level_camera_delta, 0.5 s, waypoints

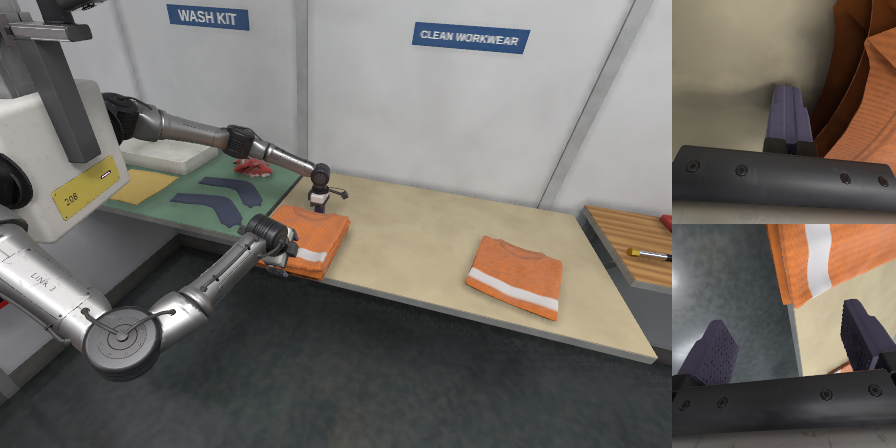R -109 583 687, 15 82 55, 20 -57 79, 94. L -31 737 1150, 0 100 -1, -28 -1 -96, 0. Base. Camera 1555, 3 57 82, 100 -5 0

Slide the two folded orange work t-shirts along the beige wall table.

R500500500 L500500500500500500500 B500498500
